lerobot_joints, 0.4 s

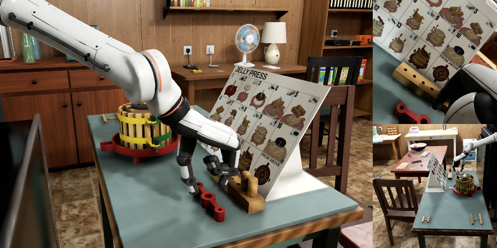R joints 43 44 72 26 44 -74, 686 -449 71, 3 -1 -100, 99 -11 3, 29, tips 22 31 177, 21 102 178, 9 62 105, -14 57 94, -30 56 85. Torso joints 400. Base. Camera 354 -974 414, 44 84 -31, 89 -46 0
{"j1.pos": 43.3, "j2.pos": 43.8, "j3.pos": 71.6, "j4.pos": 26.4, "j5.pos": 44.0, "j6.pos": -73.6, "grip.pos": 22, "thumb_x.pos": 21.5, "thumb_y.pos": 31.0, "thumb_z.pos": 176.8, "index_x.pos": 21.3, "index_y.pos": 101.9, "index_z.pos": 178.2, "middle_x.pos": 9.0, "middle_y.pos": 61.7, "middle_z.pos": 105.5, "ring_x.pos": -13.8, "ring_y.pos": 57.0, "ring_z.pos": 94.0, "little_x.pos": -30.4, "little_y.pos": 55.6, "little_z.pos": 84.9, "t1.pos": 400.5, "forward.pos": 0.0, "left.pos": 0.0, "turn_left.pos": 0.0}

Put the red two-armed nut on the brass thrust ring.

{"j1.pos": 43.2, "j2.pos": 45.4, "j3.pos": 72.7, "j4.pos": 29.3, "j5.pos": 41.5, "j6.pos": -75.6, "grip.pos": 22, "thumb_x.pos": 21.6, "thumb_y.pos": 30.9, "thumb_z.pos": 176.8, "index_x.pos": 21.5, "index_y.pos": 101.5, "index_z.pos": 178.2, "middle_x.pos": 8.6, "middle_y.pos": 61.9, "middle_z.pos": 105.8, "ring_x.pos": -13.8, "ring_y.pos": 57.1, "ring_z.pos": 94.1, "little_x.pos": -29.9, "little_y.pos": 54.9, "little_z.pos": 84.9, "t1.pos": 400.5, "forward.pos": 0.0, "left.pos": 0.0, "turn_left.pos": 0.0}
